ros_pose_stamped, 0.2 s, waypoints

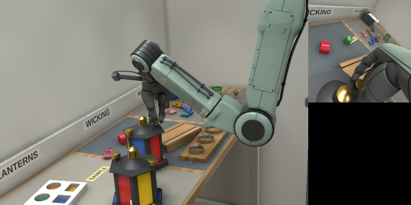R 477 131 138, 0 0 -100, 70 -72 0, 16, tips 10 36 148, 31 69 149, 2 73 151, -13 51 68. Base. Camera -517 787 562, 80 -53 -29, -57 -82 -8
pose: {position: {x: 0.4774, y: 0.1315, z: 0.1384}, orientation: {x: 0.927, y: 0.375, z: 0.002, w: 0.000}}
gripper: {position: 0.0161}
thumb: {thumb_x: 0.0104, thumb_y: 0.0357, thumb_z: 0.1478}
index: {index_x: 0.0314, index_y: 0.0690, index_z: 0.1492}
middle: {middle_x: 0.0016, middle_y: 0.0729, middle_z: 0.1506}
ring: {ring_x: -0.0134, ring_y: 0.0506, ring_z: 0.0677}
base: {forward: 0.0000, left: 0.0000, turn_left: 0.000}

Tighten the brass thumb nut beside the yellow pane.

pose: {position: {x: 0.4765, y: 0.1302, z: 0.1373}, orientation: {x: 0.926, y: 0.378, z: 0.001, w: 0.000}}
gripper: {position: 0.0301}
thumb: {thumb_x: 0.0174, thumb_y: 0.0297, thumb_z: 0.1479}
index: {index_x: 0.0314, index_y: 0.0810, index_z: 0.1492}
middle: {middle_x: 0.0046, middle_y: 0.0799, middle_z: 0.1506}
ring: {ring_x: -0.0134, ring_y: 0.0496, ring_z: 0.0737}
